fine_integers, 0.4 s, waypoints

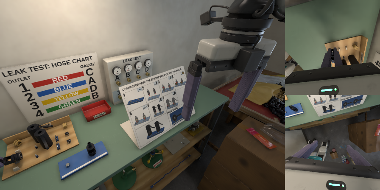R 364 -248 339, 0 0 -100, 0 -100 0, 128. L 542 445 65, 11 -23 -97, 95 30 4, 12. Base. Camera 156 -21 557, 80 -19 -56, -23 -97 0
36400,-24817,33886,-31415,5,7,12800,54223,44468,6470,17320,23389,-1705,1174,0,0,0

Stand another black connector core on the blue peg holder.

36391,-24811,33892,-31413,3,2,12800,55430,44390,10543,21832,22541,2272,44,0,4,3
